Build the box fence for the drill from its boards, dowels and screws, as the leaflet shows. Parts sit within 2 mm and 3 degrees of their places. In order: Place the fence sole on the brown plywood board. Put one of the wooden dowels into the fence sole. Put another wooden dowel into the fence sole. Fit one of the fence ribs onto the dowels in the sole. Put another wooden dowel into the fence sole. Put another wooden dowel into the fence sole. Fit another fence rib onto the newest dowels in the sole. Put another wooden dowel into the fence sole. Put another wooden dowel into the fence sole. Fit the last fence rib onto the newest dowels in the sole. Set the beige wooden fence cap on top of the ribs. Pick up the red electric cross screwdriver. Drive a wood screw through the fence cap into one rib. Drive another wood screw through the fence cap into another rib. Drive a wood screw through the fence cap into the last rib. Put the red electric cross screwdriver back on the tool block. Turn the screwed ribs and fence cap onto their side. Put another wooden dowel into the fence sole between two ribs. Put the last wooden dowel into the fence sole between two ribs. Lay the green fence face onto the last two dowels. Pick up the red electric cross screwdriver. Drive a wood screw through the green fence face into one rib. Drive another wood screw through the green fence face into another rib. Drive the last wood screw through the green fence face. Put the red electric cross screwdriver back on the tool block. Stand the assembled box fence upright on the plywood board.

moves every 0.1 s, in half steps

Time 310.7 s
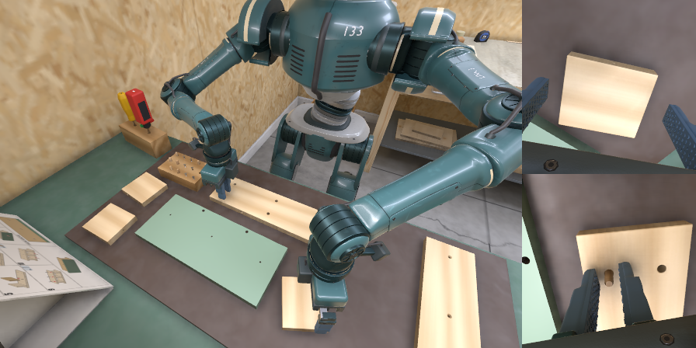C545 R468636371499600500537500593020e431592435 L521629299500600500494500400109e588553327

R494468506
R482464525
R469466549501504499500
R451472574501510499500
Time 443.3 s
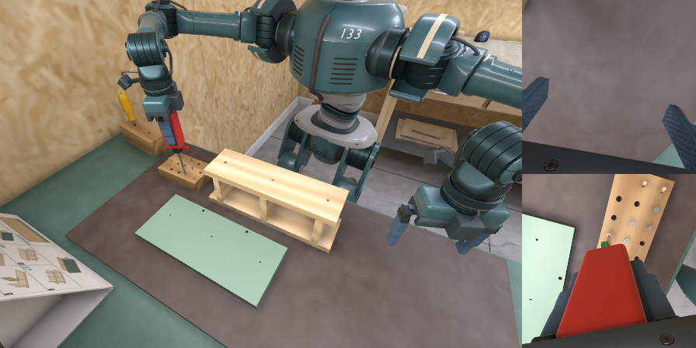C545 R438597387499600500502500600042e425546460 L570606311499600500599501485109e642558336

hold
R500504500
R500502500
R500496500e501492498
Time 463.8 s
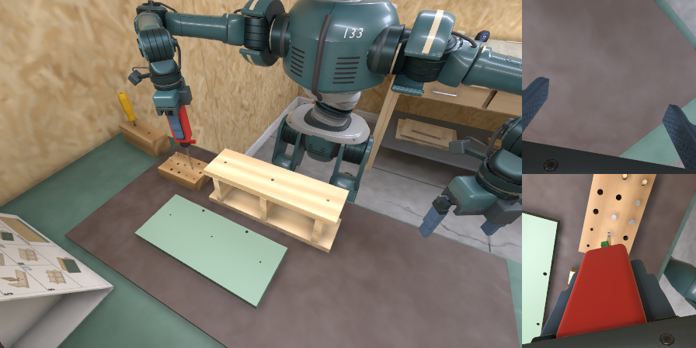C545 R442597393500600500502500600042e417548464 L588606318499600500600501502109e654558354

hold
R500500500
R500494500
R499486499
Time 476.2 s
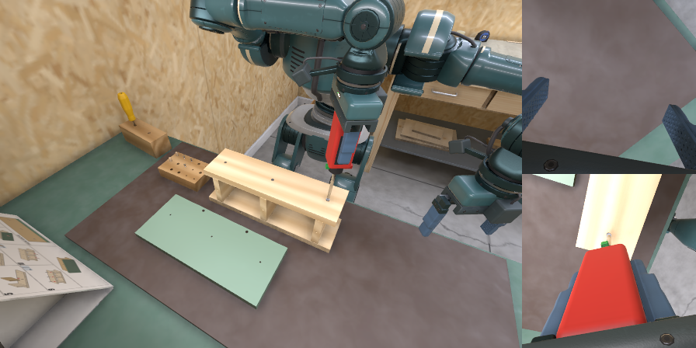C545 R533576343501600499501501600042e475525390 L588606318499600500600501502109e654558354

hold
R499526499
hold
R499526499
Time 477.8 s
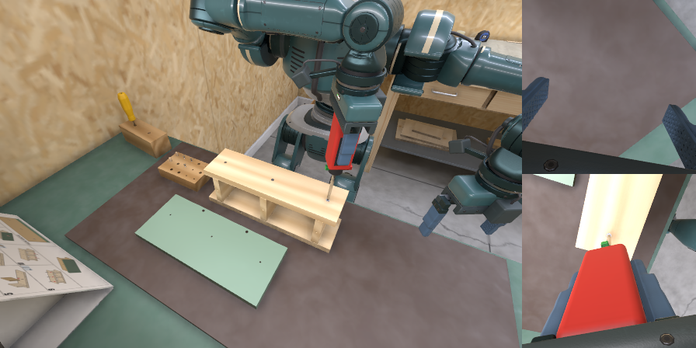C545 R533576343501600499500501600042e475526390 L588606318499600500600501502109e654558354

hold
hold
hold
R499526499
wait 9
R499520499
R499514499
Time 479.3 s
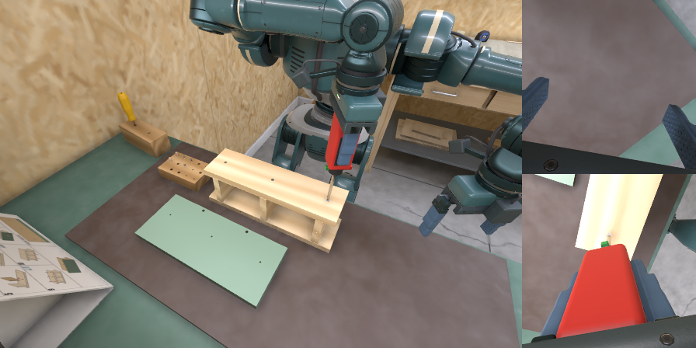C545 R533576343501600499500501600042e475526390 L588606318499600500600501502109e654558354

R499498499
R500480500
R500460500
R500450500
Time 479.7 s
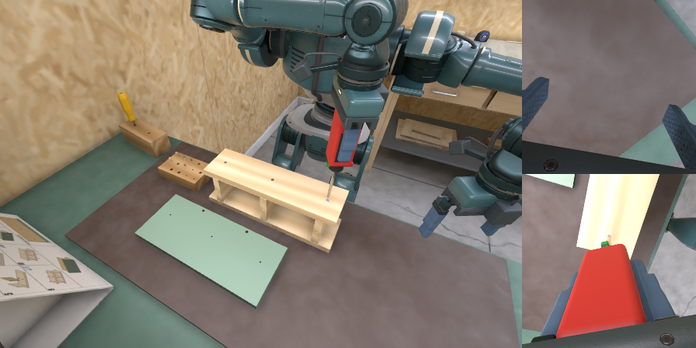C545 R533573342500600500502500600042e476524391 L587606318500600500600500502109e654558354

R500464500
R500486500
hold
hold
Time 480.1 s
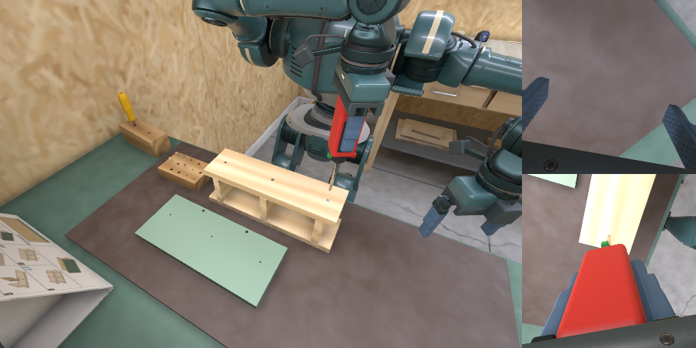C545 R533568342500600500502500600042e477522392 L587606318500600500600500502109e654558354

B500500499
B500502489
B499506471
B499510455
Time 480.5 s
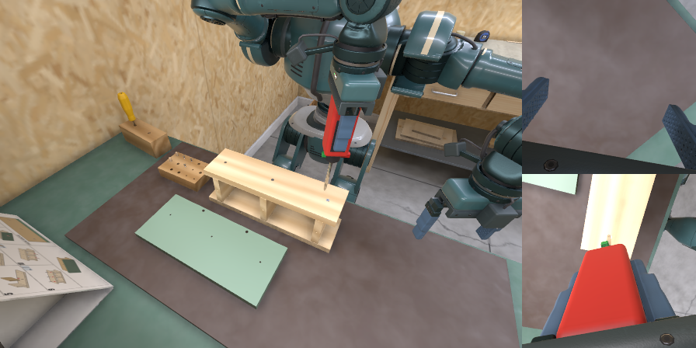C545 R529568343500600500507500600042e476522394 L582606316499600500600501497109e652558350

B499511449
B499510455
B500507470
hold
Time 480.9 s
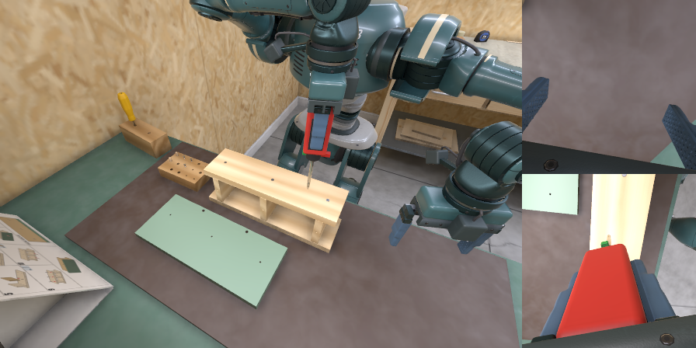C545 R521568344500600500519500598042e474522402 L571606311500600500599500485109e643558336

hold
hold
hold
hold
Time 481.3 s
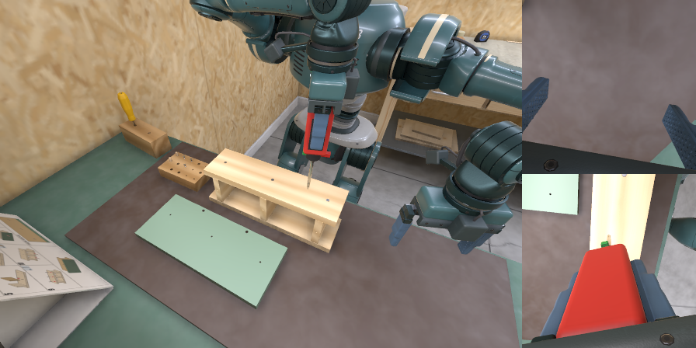C545 R521568344500600500518500598042e474522402 L571606311500600500599500486109e643558336

R487498510500496500500
R470498523500492500500
R444500541500486500500
R423502557500480500500
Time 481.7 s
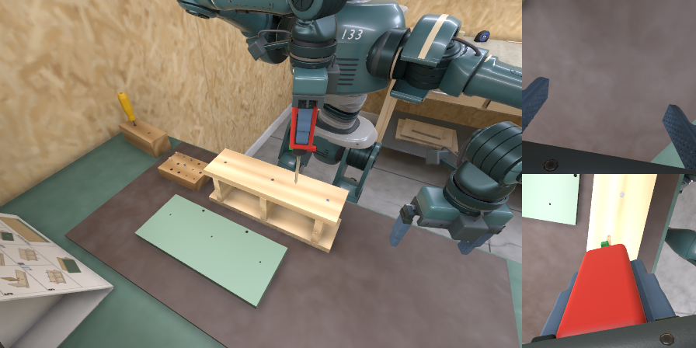C545 R513569350500600499511501599042e467522406 L571606311499600500599501486109e643558336

R407500568501478498500
R403500573503476500500 L496500502500500500460
R402502574503474500500 L484500508503502500460
R402502574502474501500 L465500516507504498460
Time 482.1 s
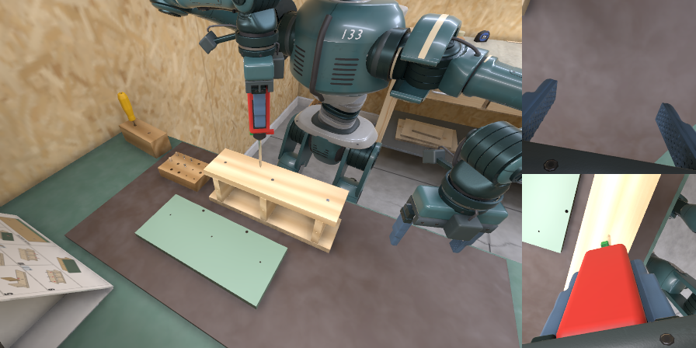C545 R493569365500600500493501600042e448524421 L569606312500600502599501485091e642558335

R401500573500474500500 L433500530514508495460
R401500573500474500500 L403500543518512493464
R401502573503474500500 L389500552520516493500
R402502574503474500500 L385502554523516492500
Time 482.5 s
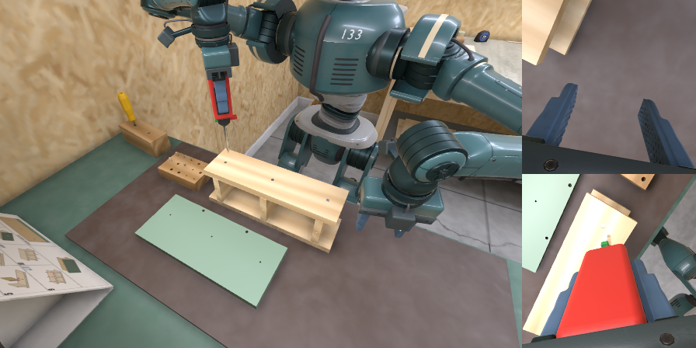C545 R472570381500600500474500597042e434529441 L548606322505599515597498475055e623563324

R402500574502474501500 L384502555523516492500e367518461
R401500573500476500500 L382500554522516494500e369498472
R401502573500476500500 L382498554522514494500e366476482
R402502574502474501500 L383498553522514494500e366480495
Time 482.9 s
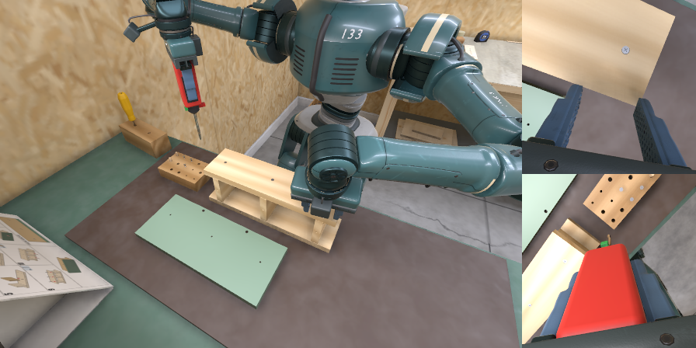C545 R451571396500600499457501590042e427536462 L524606333514594530593497464050e595563317

R405500571502474501500 L386498552522514494500e367484508
R402498571500474500500 L386502552522514494500e364486521
R402500571500476500500 L393508547519514494500e373496533
R402500571500476500500 L406518542518512496500e387512541
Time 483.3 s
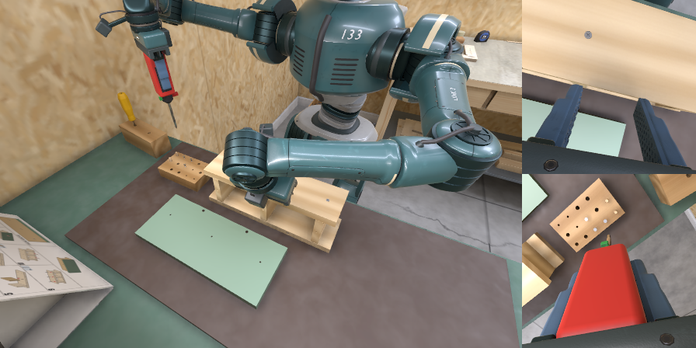C545 R430571412500600499441501581042e427542480 L500607344523588542589499454050e566561321

R403502573502474501500 L441534529512508497500e430522533
R402502571502474501500 L473542512e467518518
R405502571500474500500 L494530501e494516505
R407504568499476502500 Le503506500
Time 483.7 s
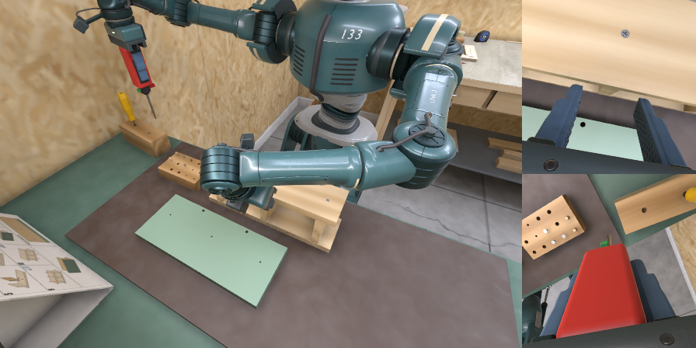C545 R409572427501600500427501568042e430546492 L494613347525586545588499452050e556565326

R419520559499480502500
R434538548502482501500
R454552531502488501500
R474556518500492500500
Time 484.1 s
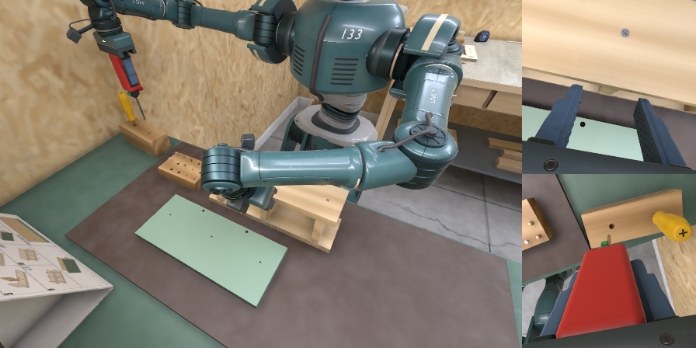C545 R397581436500600500420500560042e432549497 L494613347525586545588500452050e557564326

R490546507
R498532503
R501516498
R501504498
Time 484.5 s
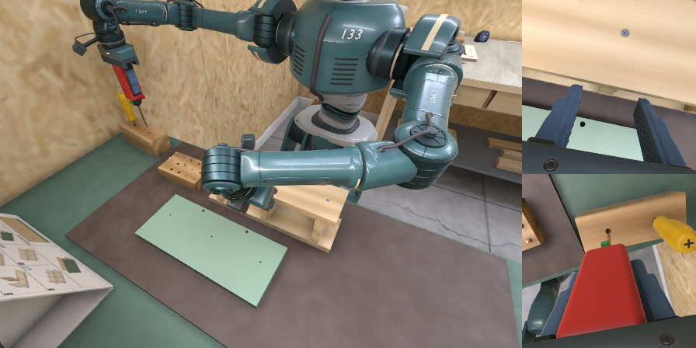C545 R396587437500600500419500559042e433551499 L494613347525586545588500452050e557564326

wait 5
R503496500
hold
hold
R500498500
hold
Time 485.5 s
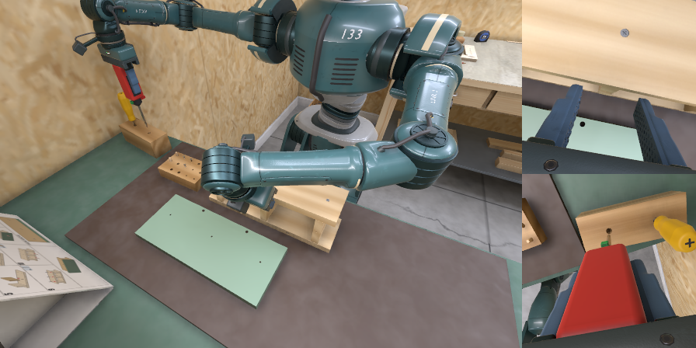C545 R396587437500600500419500559042e433551499 L495613347525586545588500452050e557565326

R500502500 L502506501
R500506500 L500514503
R498510499500500503500 L502528507500502500500
R498514499 L504538511
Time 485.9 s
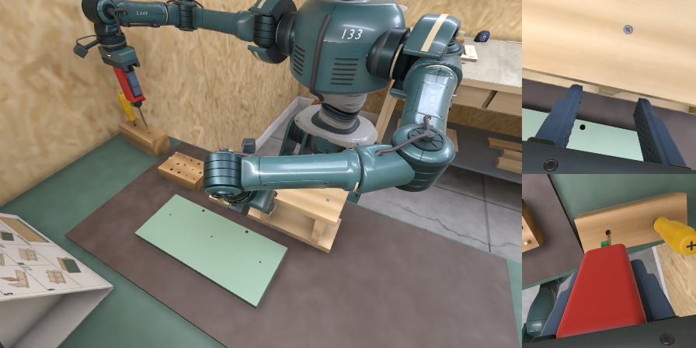C545 R396589437499600500419499559042e433552500 L495618348525586545588500452050e557566326

R500520500 L510546517
R500524500 L513550522
R501528498 L515548524
R501532498 L513544522
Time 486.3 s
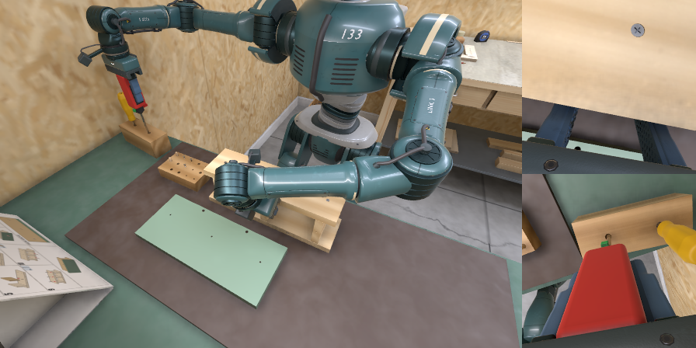C545 R396595437499600500419499559042e433553500 L497628352525586545587500452050e559571326

R500540500 L510532517
R500546500 L507520510
R500546500
R500540500 L502504501502500501460
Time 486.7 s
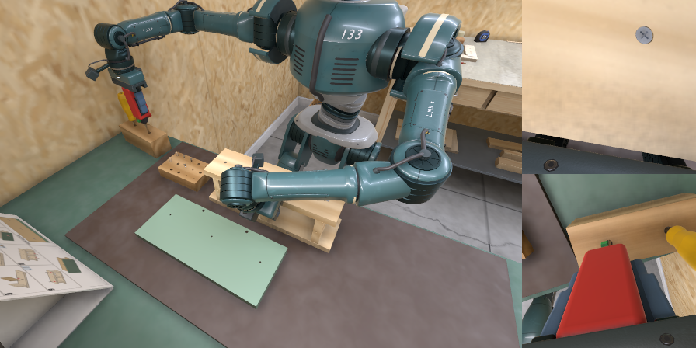C545 R396605437499600500419499559042e433554501 L499632354525586545587500452050e560574326

R500526500 L500500500500500503460
R498516499500500500528 L500500500500500500460
R498508499 L500498500500500500461
R500502500
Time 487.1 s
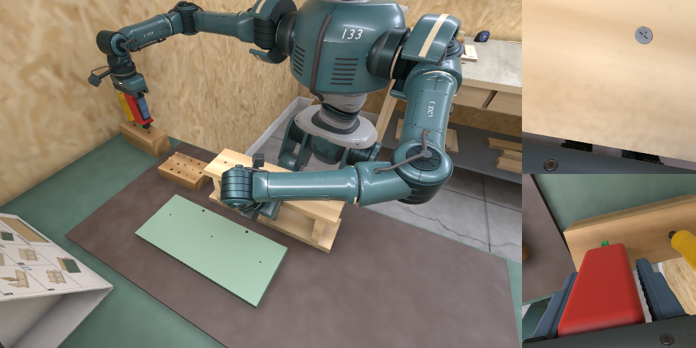C545 R395608436499600500419499559056e433555501 L499632354525586545587500451018e560574326

hold
L498500499500500500500
hold
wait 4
R497502500
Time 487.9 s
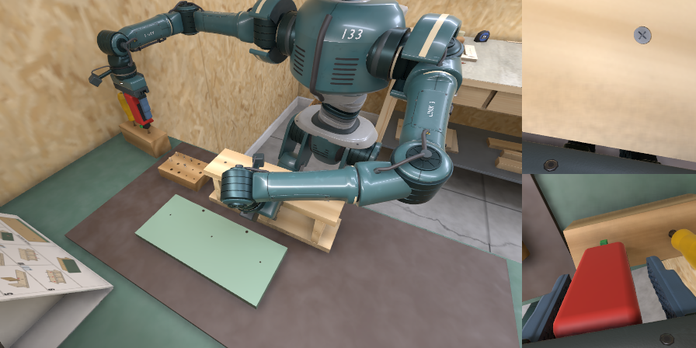C545 R396608437499600500419499559070e433555501 L499632354525586545587500452017e560574326

hold
hold
hold
R500488500 L499494502495500504500
R500470500 L501488506486500509500
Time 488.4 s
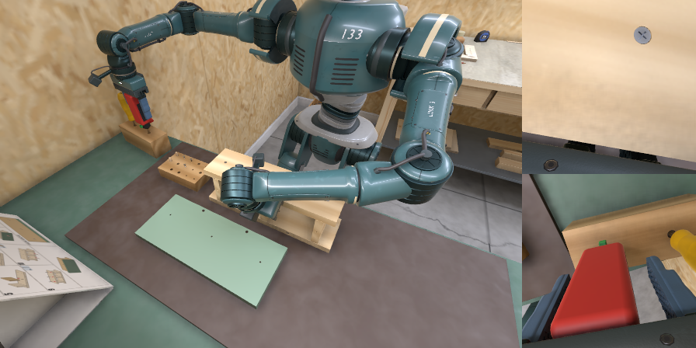C545 R395608437499600500419499559070e433555501 L499631354525586544587500452017e560574326

R500444500 L503476510472500517500
R501426498499502502500 L503468510462500521500
R502418497500504500500 L501460506456500525500
R506420492500510500460 L500456503455500527500
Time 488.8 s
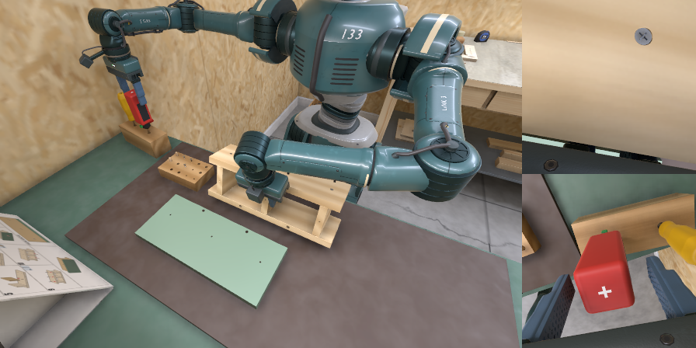C545 R396593437499600500420499560070e433553500 L500626356511597520588500452017e566567322

R514438481500524500460e493480480 L499454502456500525500
R526460469500540500460 L500456503458502523500
R535482456500558500465 L502458504458502523500
R543500445500572500500 L502468507458502523500
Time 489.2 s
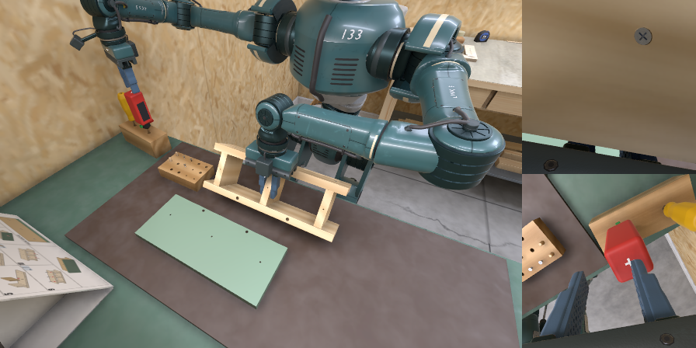C545 R401584430499600499440500580038e431550496 L500619356491598485588500452017e567559321

R550508440500578500500 L502480507455500524500
R551508438499580502500 L504490505455500524500
R550508440499582502500 L504494508456502522500
R549510441498580499500e490486460 L506500509456502522500
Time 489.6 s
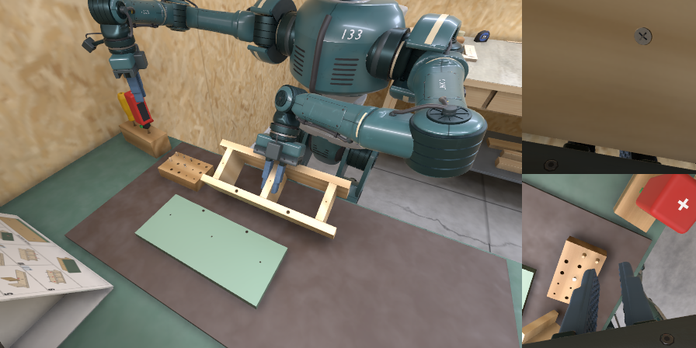C545 R411585417498600500494500600021e428549488 L500617357474584453587500451017e559556324

R546520445498574499500 L504506511458500523500e435490534
R539532452500566500500e492498464 L506510512460500523500e424478548
R532554464500550500500 L504510511464500518500e425472551
R521576476498536499500 L506512509470500513500e436486549
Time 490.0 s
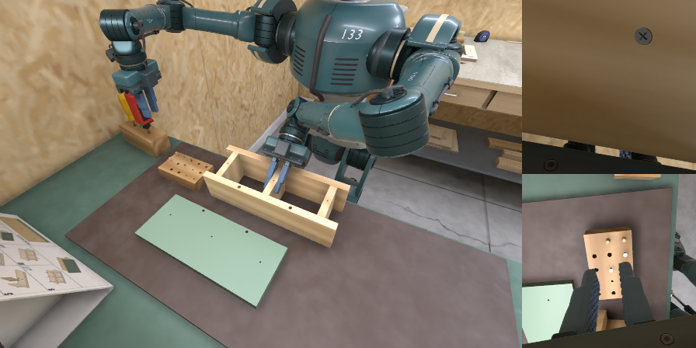C545 R419593406499600500540500592021e427548480 L501621359461561431587501451017e544553333

R511594486497520500500 L502508504480500510500e454492541
R506610495499508502500 L504512505488500506500e470498527
R503608500 L502506504493500502500e479496522
R502596501 L502504504496500502500e485492514
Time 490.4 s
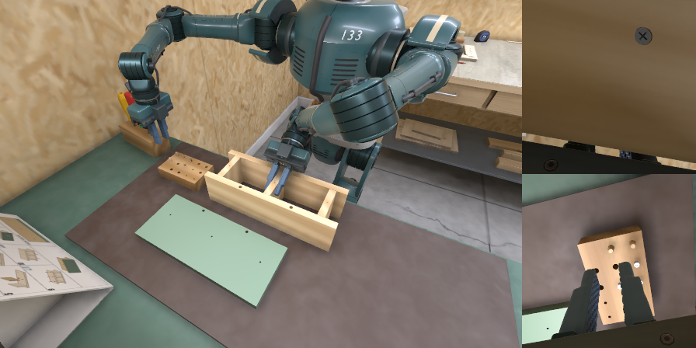C545 R421614404499600500549501587021e426554479 L502623360458550425587501451017e537552340

R500570503498500499500 Le490494510
R499542502
R499518502
hold
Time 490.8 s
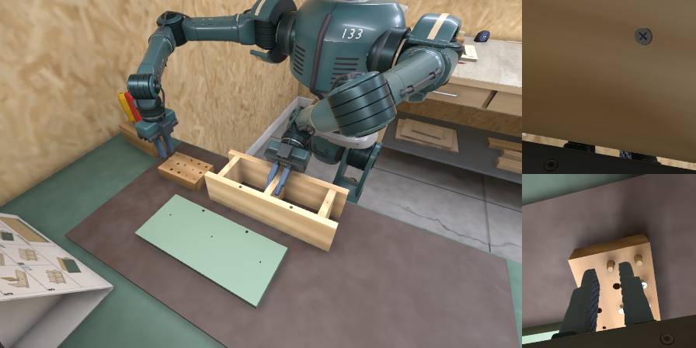C545 R421625404499600499549501587021e426557478 L502623360458550425587501451017e536551341

hold
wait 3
R500500500
R500502500
R501506498
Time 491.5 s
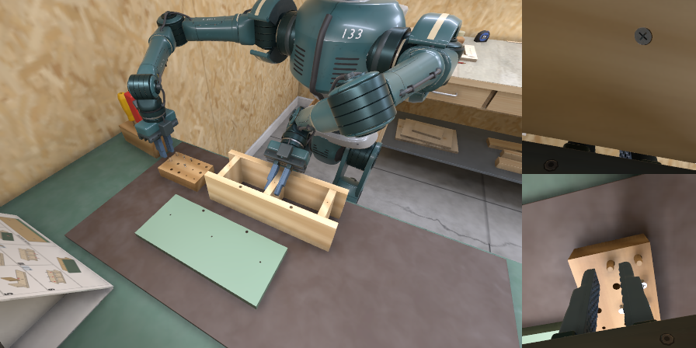C545 R421625404499600499549501587021e426557478 L502623360458550425587501451017e536551341

R503512500501500498500
R503520500
R502526501
R502524501
